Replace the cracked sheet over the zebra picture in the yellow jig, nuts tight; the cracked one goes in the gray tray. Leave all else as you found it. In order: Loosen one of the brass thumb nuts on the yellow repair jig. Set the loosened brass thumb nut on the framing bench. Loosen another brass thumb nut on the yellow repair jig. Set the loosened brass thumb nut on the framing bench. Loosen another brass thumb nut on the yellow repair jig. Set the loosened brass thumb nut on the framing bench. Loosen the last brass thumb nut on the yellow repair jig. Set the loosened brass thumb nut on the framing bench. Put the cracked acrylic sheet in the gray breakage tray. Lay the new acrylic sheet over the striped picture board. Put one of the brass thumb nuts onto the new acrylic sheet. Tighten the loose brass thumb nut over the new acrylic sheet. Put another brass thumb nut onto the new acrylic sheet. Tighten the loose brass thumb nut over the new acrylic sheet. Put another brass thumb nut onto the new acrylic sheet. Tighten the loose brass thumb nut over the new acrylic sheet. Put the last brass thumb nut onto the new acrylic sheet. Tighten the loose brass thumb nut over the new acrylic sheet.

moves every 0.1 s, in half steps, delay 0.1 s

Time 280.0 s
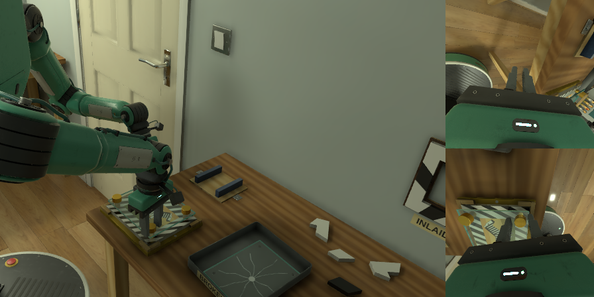C530 R469672437500600500455501410036e432569365 L458691525535586464561450439012e363658597

R499498499500434500500
R497498500500478500500
hold
hold
R499498499500550500464
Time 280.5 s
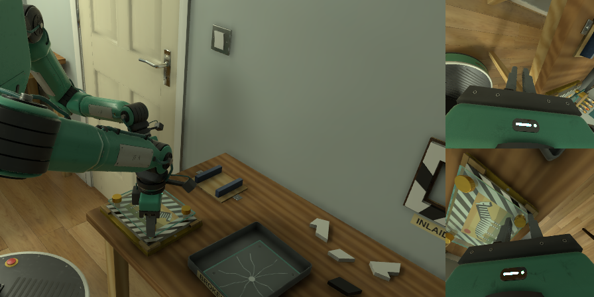C530 R469672437500600500506500400036e432568366 L458691525535586464561450439012e363659597

R499498499500600500500
R499500501501616501500e501504501
R499500501501618501500
R499500501501618501500e501504501
R499500501501620501500
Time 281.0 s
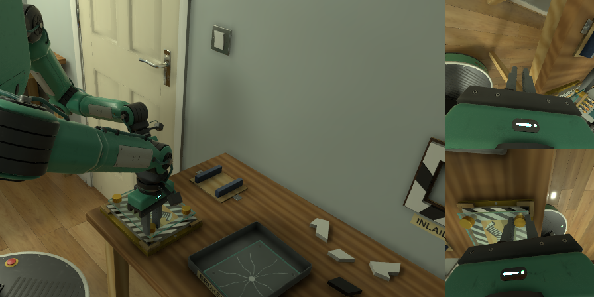C530 R468671437500600500432500427024e432569365 L458691525536586464561450439012e363658597

R500500503501620501500e501506501
R500500503501618501500
R501500504501618501500e501502501
R503500503501614501500
R503500503501598501500e501504501
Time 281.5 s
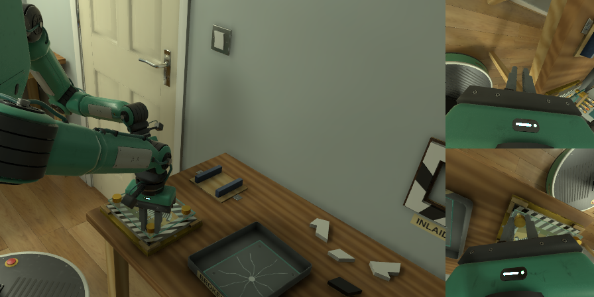C530 R468672437500600500405500530024e432570365 L458691525535586464561450439012e363658597

R503500503501580499500
R503500503501570499500
R504500502501568499500e500502500
R504500502501568499500
R504500502503568500500e500500500
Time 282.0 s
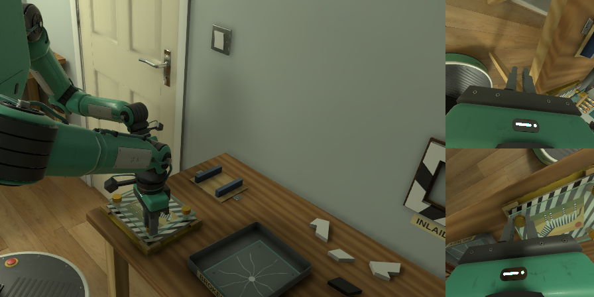C530 R468672437500600500453500588024e432570365 L457691525535586464561450439012e363658597

R504500502503568500500
R504498502500570500500
R504498502501570499500
R504498502501568499500e500500500
R503498500501568499500
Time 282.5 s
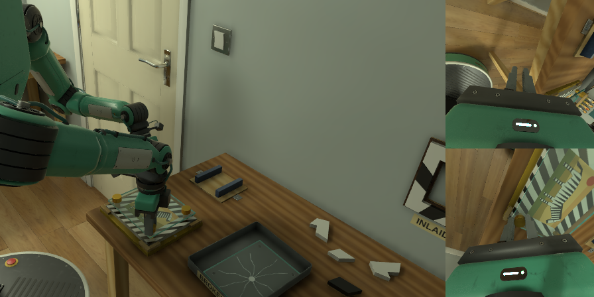C530 R468672437500600500517500599024e432571364 L458691525536586464561450439012e363658597

R497498500500486500500
hold
hold
hold
hold
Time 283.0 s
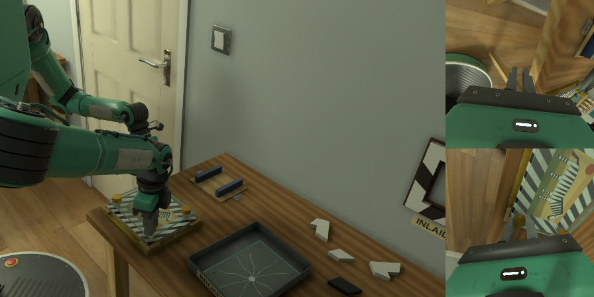C530 R468672437500600500523500597024e432571364 L458691525535586464561450439012e363659597

R497498500500528500500
R497498500500556500500
R499498501500564500500e501500501
R499498501501556501500
R499498501501534499500
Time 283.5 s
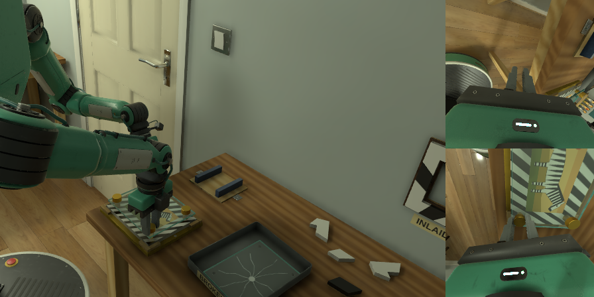C530 R468672437499600500557501582024e432571364 L458691525535586464561450439012e363658597

R499498501501512499500
hold
hold
R499498501500502500526 L500498500500500500537
hold
hold
